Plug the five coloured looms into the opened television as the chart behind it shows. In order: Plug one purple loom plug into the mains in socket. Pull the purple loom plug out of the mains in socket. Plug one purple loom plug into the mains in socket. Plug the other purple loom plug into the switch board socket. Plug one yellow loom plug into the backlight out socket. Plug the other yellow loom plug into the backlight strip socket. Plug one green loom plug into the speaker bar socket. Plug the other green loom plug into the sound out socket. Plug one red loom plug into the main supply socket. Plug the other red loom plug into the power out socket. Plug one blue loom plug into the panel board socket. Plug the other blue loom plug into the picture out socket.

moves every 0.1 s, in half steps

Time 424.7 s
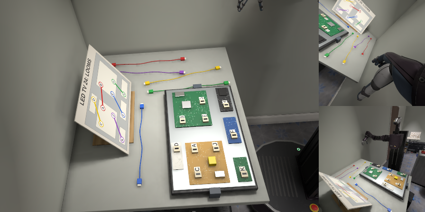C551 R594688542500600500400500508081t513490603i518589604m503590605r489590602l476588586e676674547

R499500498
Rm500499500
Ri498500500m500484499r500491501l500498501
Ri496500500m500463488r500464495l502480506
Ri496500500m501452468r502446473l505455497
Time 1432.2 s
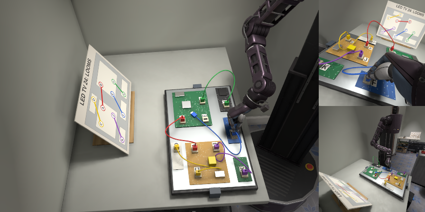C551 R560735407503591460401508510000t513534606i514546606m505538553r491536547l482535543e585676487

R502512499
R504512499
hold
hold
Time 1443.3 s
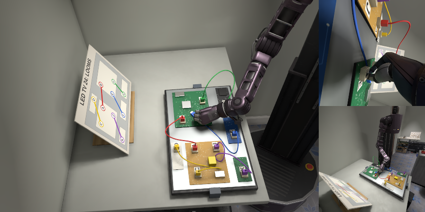C551 R525745431452565559421497439000t513532605i514545606m506537562r492534556l482533550e595683469

Rt500500499i501493498
hold
Rt501507498r500500499
Rt501512497i501491497m500500497r500500497l500500498
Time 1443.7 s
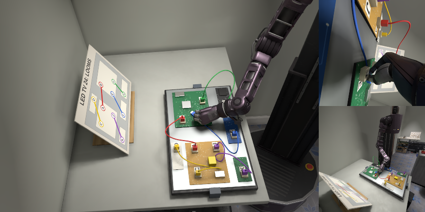C551 R525745431452565559421497439000t512531605i514543606m506537562r492534555l482533550e595683469

hold
hold
Rt501512496i502490496m500500497r500500498l501500498
Rr500500498
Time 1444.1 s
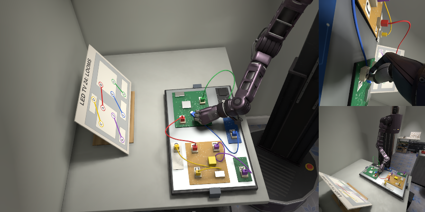C551 R525745431452565559421497439000t512532605i514544606m506537558r492534552l482533547e595683469

Rm500500497r500500498l500500498
Rm500500497r500500498l500500498
hold
Rt501507498i501493498m500500501r500501500l501500500
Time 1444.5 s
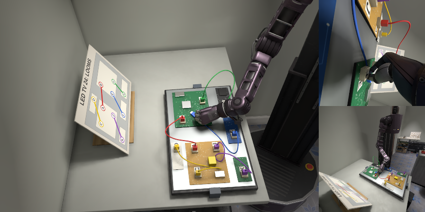C551 R525745431452565559421497439000t512533605i514545606m506537555r492533550l482533545e595683469

Rt500499499i499501499m500500505r500500502l500500501
Rt500494499i499507499r500501504l500499505
Rt500494499i498508499m500500505
Rt501493500i499508499r500501503
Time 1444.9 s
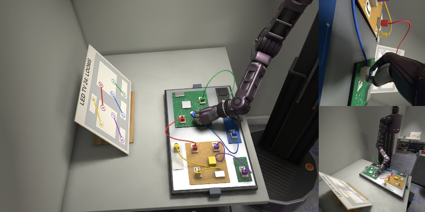C551 R525745431452565559421497439004t512528604i513551605m506537561r492534554l482532549e595683469

Rt500496500i499504500r500500502
Rt500499500i500501500
hold
R500498500494500498500
R500498500489500495500
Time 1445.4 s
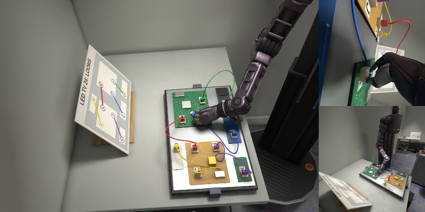C551 R525745431452566558421496439007t512526604i513553605m506537562r492534555l482532550e595683470

R499498502488500492500
R499496502486500492500
R500496500486498492500
R502498501487500494500
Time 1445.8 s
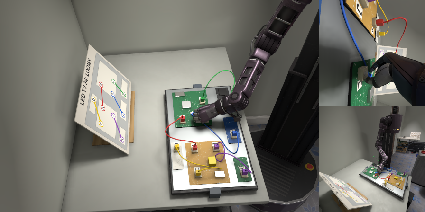C551 R525745431456574551421495439007t512526604i513553605m506537562r492534555l482532550e595682473

R502498501493500496500
hold
R501500498
hold
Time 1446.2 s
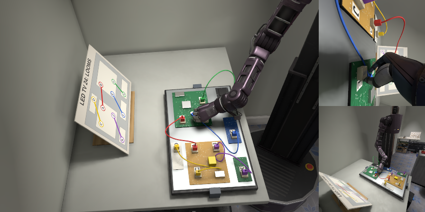C551 R525745431458577549421495439007t512526604i513553605m506537562r492534555l482532550e595682475

hold
hold
Rt500504500i500497500
hold
hold
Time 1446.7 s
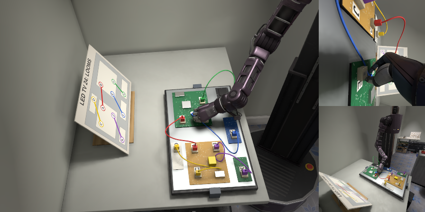C551 R525745431458576549421495439002t512529604i513550605m506537562r492534555l482532550e595682475

Rt500504500i500497500
Ri500497500
Rt500503500i500497500
Rt500503500i500496500
Rt500503500
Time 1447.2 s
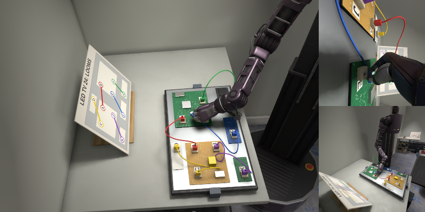C551 R525745431458576549421495439000t513532604i513547605m506537562r492534555l482532550e595682475

Rt500504500i500496500
Rt500505500i501495500
Rt500506500i501495499
Rt500507499i501494498
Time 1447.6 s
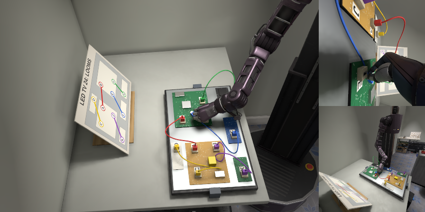C551 R525745431458576549421495439000t512533605i514546606m506537562r492534555l482532550e595682475

Rt500508499i501493498
Rt501506498i501495498
Rt501513495i502487495m500500499r500500499l500501499
Rt502521492i504479491m500500497r500500497l501500498
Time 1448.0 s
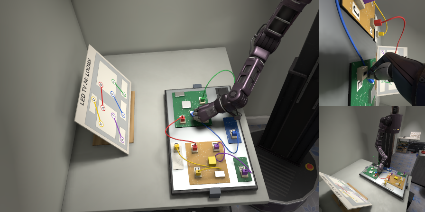C551 R525745431458576549421495439000t512535606i513547606m506537562r492534555l482533550e595682475

Rt502523491i504477490
Rm500500497l501500498
Rm500500497r500500498l501500498
Rt502523491i504477490r500500498
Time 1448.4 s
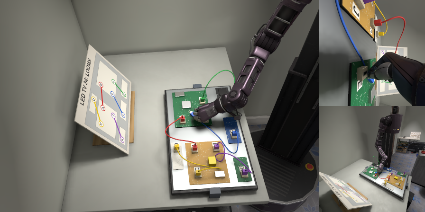C551 R525745431458576549421495439000t513535606i514546606m506537558r492534552l483533547e595682475

Rm500500497r500500498l500500498
R501498498r500500498l500500498
R501490496496504499500m500500498r500500498
R503484497493510496500m500500498r500500498l500500498
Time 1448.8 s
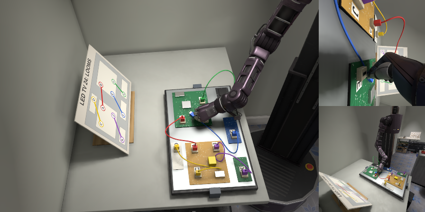C551 R525744431459577548420495440000t512535606i514546606m506537555r492534550l483533545e595682475

R503480497493512496500m500500498r499501498
R504478495491514495500l500501499
R502482492489518495500m500501498
R505486491485524493500m500501499r500501499
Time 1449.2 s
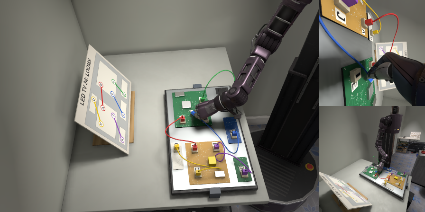C551 R526741430467582547414494449000t512535606i514546606m506537553r491535548l482534544e596682474

R505488491485528493500l500501499
R505488491485528493500r500501499
R503488490483528493500r500501499
R503488490483528493500l500501500
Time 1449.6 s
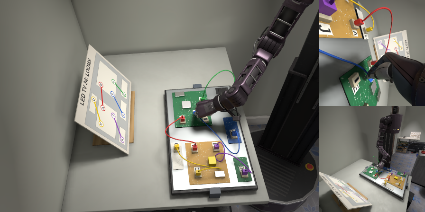C551 R527739428480588542405494468000t512535606i514546606m506538553r492536547l482534543e598683469

R504490493483530493500
R504490493485528493500
R507488492485528493500
R507488492483528495500
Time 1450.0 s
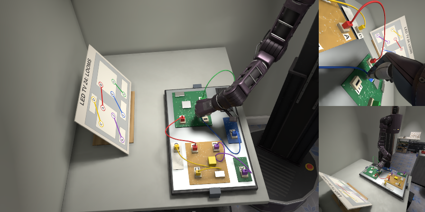C551 R528737427493593535401497489000t512535606i514546606m506538553r492536547l482535543e599684464

R506492493480524498500
R508494494478518504500
R510496495477516508500
R512496495476516510500
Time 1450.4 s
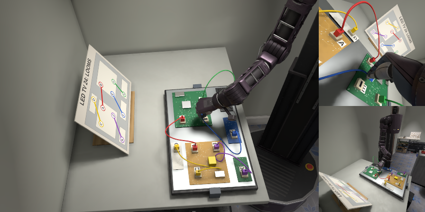C551 R529736425496598520400495504000t512535606i514546606m506538553r492536547l482535543e603684463

R510496495476516510500
R510496495476514510500
R510496495477514508500
R512496495477516508500
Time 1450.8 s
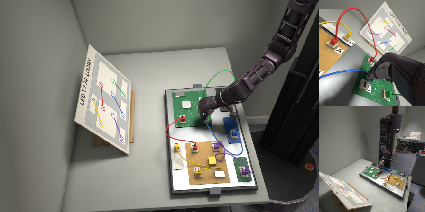C551 R531735424491600504402491516000t512535606i514546606m506538553r492536547l482535543e608685464

R512496495476516510500
R510496495476516510500e514498515
R512498495475516507500e505498525
R510498495477514508500e503498526
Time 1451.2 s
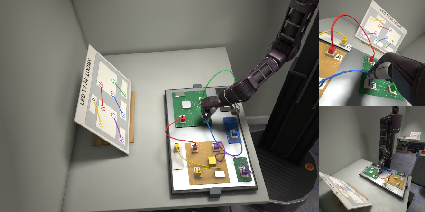C551 R533734422485598488405489529000t512535606i514546606m506538553r492536547l482535543e612684467

R507498496486508504500e504500516
R503498497495504503500
hold
R501500498500500500500
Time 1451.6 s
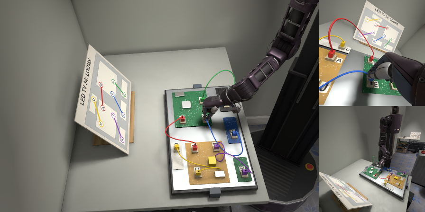C551 R533734422482597482407489534000t512535606i514546606m506538553r492536547l482535543e612684468

hold
hold
hold
R502502494509496497500e480500504
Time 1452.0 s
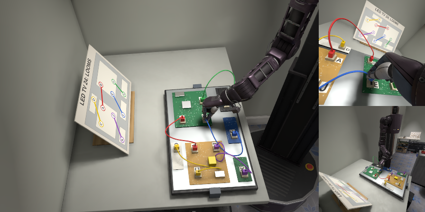C551 R533734422483597483406489534000t512535606i514546606m506538553r492536547l482535543e612684468

R500506492519490491500
R498506491524488489500
R498506491524488489500
R499506489524488490500
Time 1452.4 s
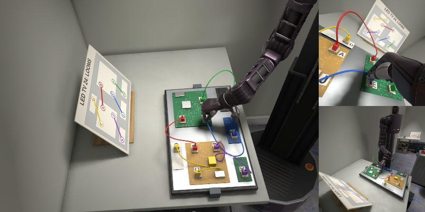C551 R533736421491600498403492524000t512535606i514546606m506538553r492536547l482535543e606684467

R501506490524488490500
R500506492524488490500
R500506492522488488500
R498508491522488488500
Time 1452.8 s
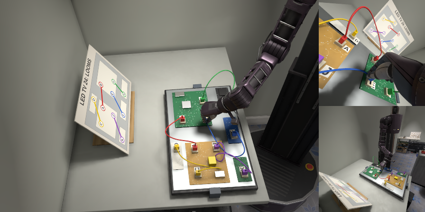C551 R533737420498599514401496515000t512535606i514546606m506538553r492536547l482535543e601684463

R498506491522490490500e486498471
R500504494514494494500e496498478
hold
hold
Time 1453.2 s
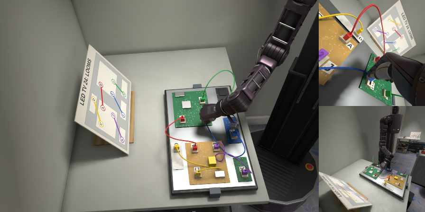C551 R533738419501597523401498511000t512535606i514546606m506538553r492536547l482535543e599684459

hold
hold
R508498500491504502500
R514496502482510503500
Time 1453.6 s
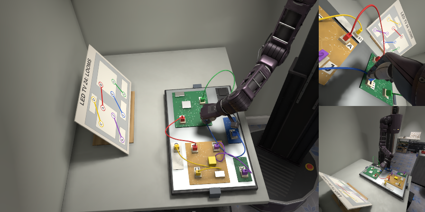C551 R534738419501598518401498512000t512535606i514546606m506538553r492536547l482535543e600684459

R517496505475514505500
R515496507477514506500
R511500503485508502500
R506506500494504500500
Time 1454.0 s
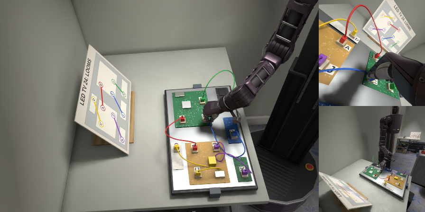C551 R536738420499600505402498520000t512535606i514546606m506538553r492536547l482535543e605684463

R502508499
R502508499
R499504498
R496502499
